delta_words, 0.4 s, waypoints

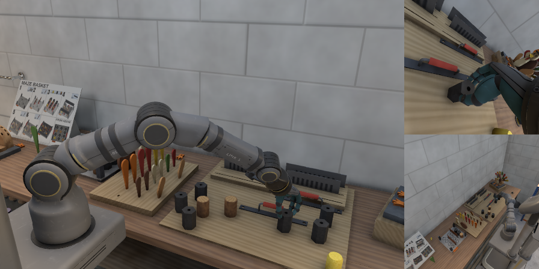R 255 585 827, 0 100 0, 85 0 53, 33, tips 13 14 105, 18 60 105, 3 60 106. Base. Camera 657, 0 38 93, 100 -1 0

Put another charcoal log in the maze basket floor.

R left 8 up 168 away 5 ccw 7 close 14t501513498i499492499m500494499 B500500500
